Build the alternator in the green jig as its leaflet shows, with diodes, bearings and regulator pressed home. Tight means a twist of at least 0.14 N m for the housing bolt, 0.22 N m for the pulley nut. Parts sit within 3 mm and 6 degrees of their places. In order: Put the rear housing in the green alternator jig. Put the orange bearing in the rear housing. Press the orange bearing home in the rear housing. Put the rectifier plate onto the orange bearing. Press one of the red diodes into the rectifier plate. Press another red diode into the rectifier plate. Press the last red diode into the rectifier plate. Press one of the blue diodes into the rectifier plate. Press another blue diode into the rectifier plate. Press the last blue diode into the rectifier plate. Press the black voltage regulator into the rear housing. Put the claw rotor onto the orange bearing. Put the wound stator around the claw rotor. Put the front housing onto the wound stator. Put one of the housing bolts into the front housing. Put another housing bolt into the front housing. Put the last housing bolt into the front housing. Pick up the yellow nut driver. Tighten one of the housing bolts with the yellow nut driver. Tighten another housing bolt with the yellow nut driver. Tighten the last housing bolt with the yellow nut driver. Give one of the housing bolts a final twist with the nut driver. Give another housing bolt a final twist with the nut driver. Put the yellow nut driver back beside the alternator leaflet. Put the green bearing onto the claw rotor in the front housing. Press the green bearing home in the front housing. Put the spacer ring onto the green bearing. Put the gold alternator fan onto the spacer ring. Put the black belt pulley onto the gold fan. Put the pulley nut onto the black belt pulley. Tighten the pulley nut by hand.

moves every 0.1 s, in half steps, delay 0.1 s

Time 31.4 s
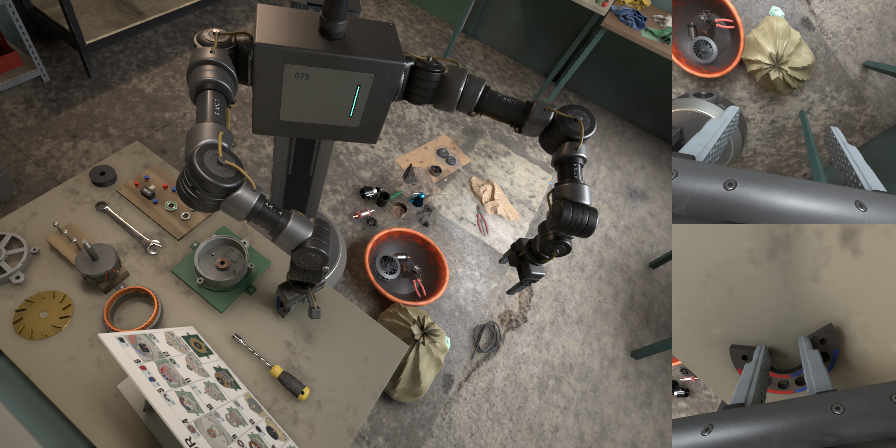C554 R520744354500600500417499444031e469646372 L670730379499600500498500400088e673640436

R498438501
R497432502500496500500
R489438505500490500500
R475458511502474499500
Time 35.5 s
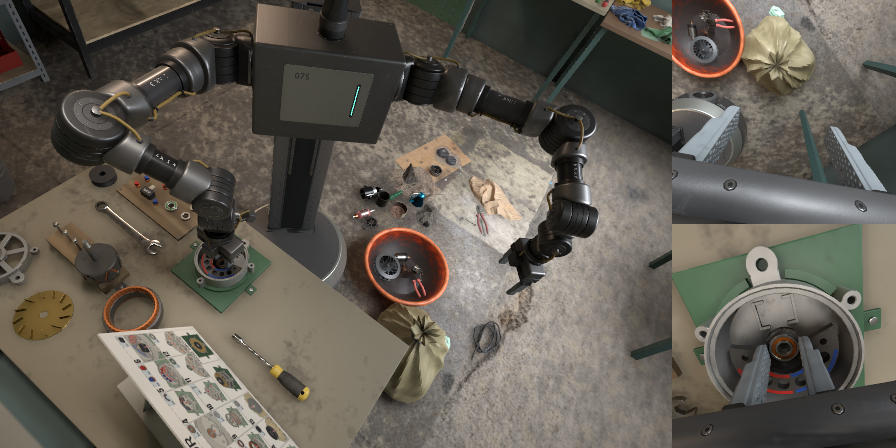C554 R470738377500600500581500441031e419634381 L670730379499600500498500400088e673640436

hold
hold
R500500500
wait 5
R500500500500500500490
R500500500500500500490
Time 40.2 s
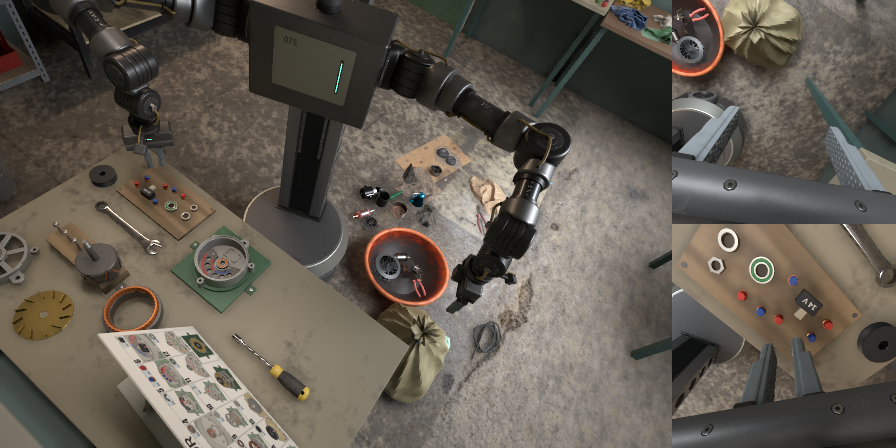C554 R417718437500600500406500465018e375623473 L625730360499600500463500407088e648640412

L497498500 B504500464
R494500505 L493494500 B505500452
L493496500 B505500443
L496500498 B506500436
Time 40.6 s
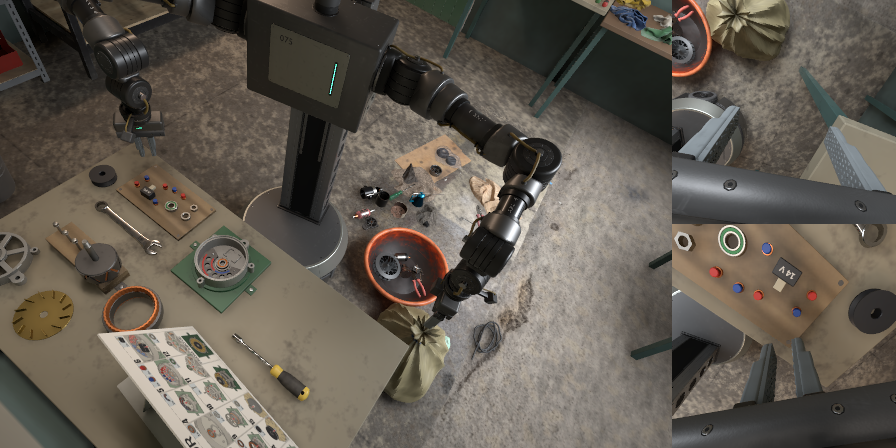C554 R407718451500600500402500479018e371623492 L601730346499600500450500413088e632639394

R501500502 B507500430
L500500500 B508500427
B508500425
B507500425
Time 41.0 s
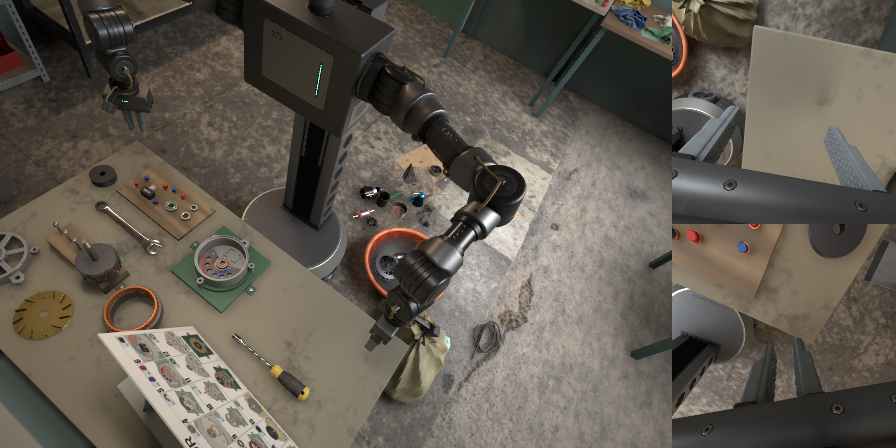C554 R394718475500600500400500501018e368623524 L561730330500600501432500426088e601639370

L498498501 B507500427
B507500433
L503500500 B506500439
B505500448
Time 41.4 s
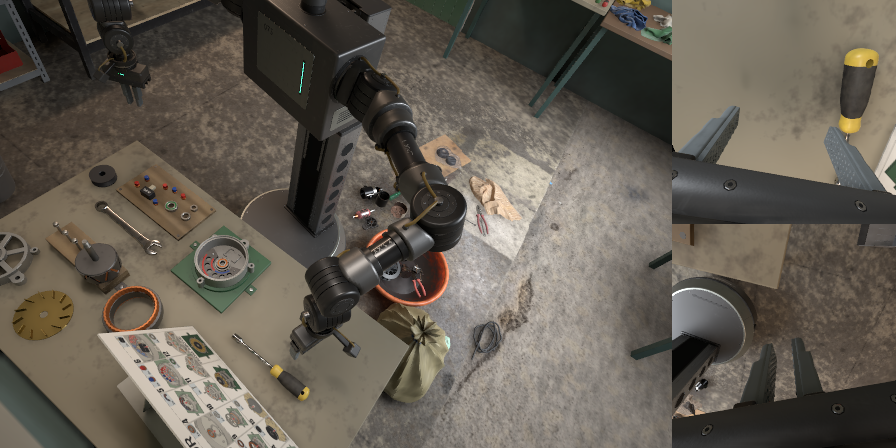C554 R387718503500600500403500523018e372623553 L517730323500600501418500443088e568639355

B504500458
R502498499 L503500500 B503500470
L504500499 B502500483
R502498496 L506500498
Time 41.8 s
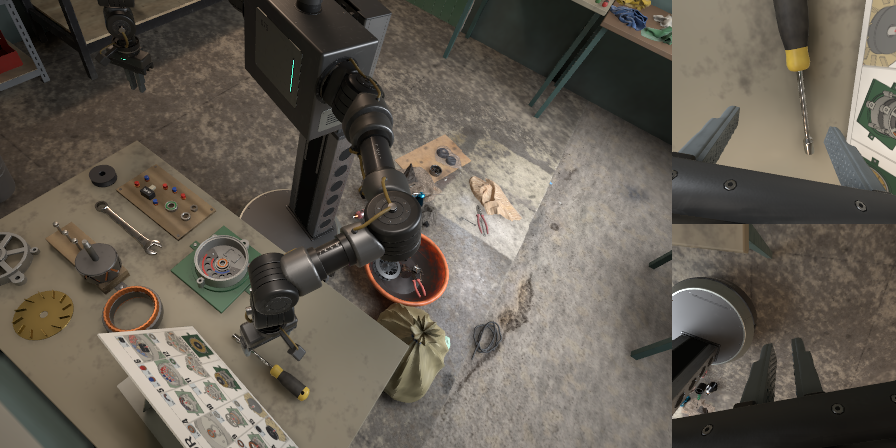C554 R387718512500600500405500531018e376623566 L501730324500600501413500450088e552640350

hold
hold
hold
hold
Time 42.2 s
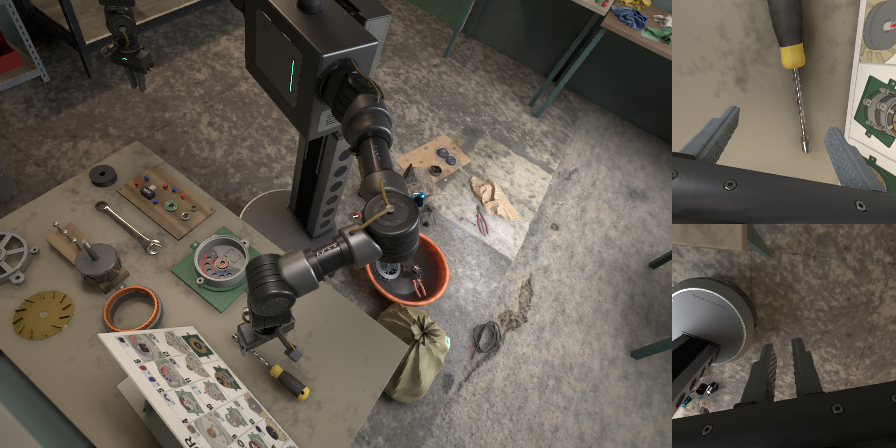C554 R387718512500600500405500531018e376623566 L502730323500600501413500450088e552640350

L500488500
L498476501
L494470509500502500500
L484470519500504500460
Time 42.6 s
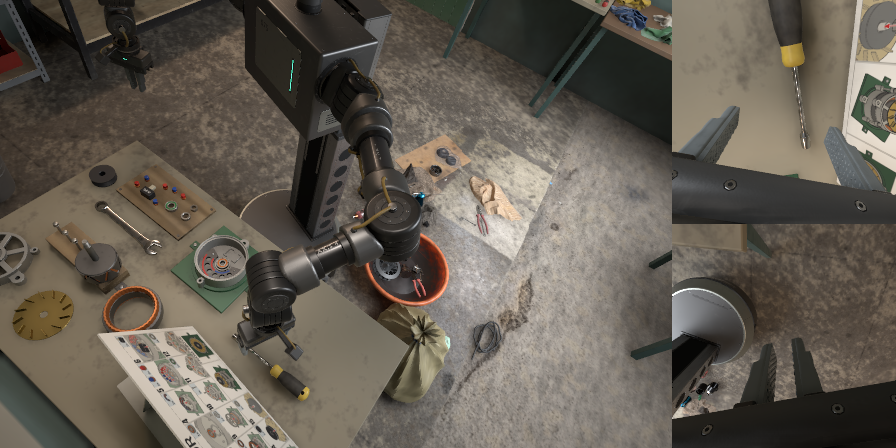C554 R387718512500600500405500531018e376623566 L501726325500600501413500451088e553638350

L466480538500508500460
L449492555500510500460
L436500572500514500460
L426500582500518500461e444490499
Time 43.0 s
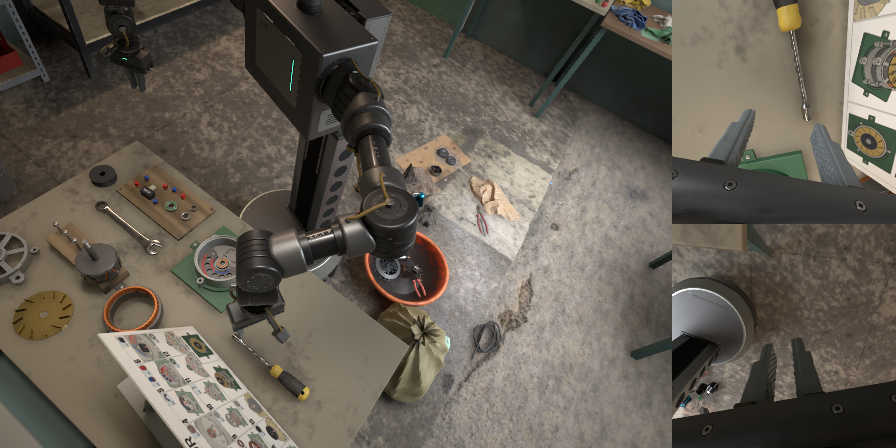C554 R387718512500600500405500531018e376623566 L492724334500600500410500457044e548637350

L422500587500518500500e431488501
L422500587500518500500e424488504
L422500587502518499500
L421498585503518500500e417484511
